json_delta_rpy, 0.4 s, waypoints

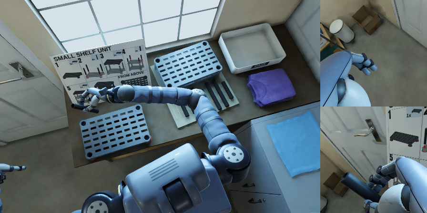R 493 246 1086, -30 82 -48, 95 30 -7, 17, tips 15 30 124, 24 62 125, 6 62 125, -10 43 56, -22 42 51. L 311 539 1136, 7 -24 -97, -25 -95 21, 73, tips 15 -3 124, 24 -90 126, 6 -91 125, -10 -40 67, -21 -39 59. Base. Camera 86 25 1976, 32 -10 -94, -32 -95 0

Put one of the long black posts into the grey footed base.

{"right": {"position": {"x": -13.8, "y": 35.9, "z": 2.0}, "rotation": {"roll": 16.6, "pitch": 2.5, "yaw": 4.2}, "grip": 0.02, "thumb": {"thumb_x": 1.9, "thumb_y": 14.4, "thumb_z": -4.2}, "index": {"index_x": -1.1, "index_y": -7.0, "index_z": -2.1}, "middle": {"middle_x": 0.2, "middle_y": -5.6, "middle_z": -2.7}, "ring": {"ring_x": -0.3, "ring_y": -0.6, "ring_z": 0.1}, "little": {"little_x": 0.7, "little_y": -0.9, "little_z": 0.8}}, "left": {"position": {"x": 0.0, "y": -0.3, "z": -0.2}, "grip": 0.75, "thumb": {"thumb_x": 0.0, "thumb_y": -0.2, "thumb_z": 0.0}, "index": {"index_x": 0.0, "index_y": -0.2, "index_z": 0.0}, "middle": {"middle_x": 0.0, "middle_y": 0.2, "middle_z": 0.0}, "ring": {"ring_x": -0.1, "ring_y": 0.0, "ring_z": -0.2}, "little": {"little_x": 0.3, "little_y": 0.0, "little_z": 0.0}}}
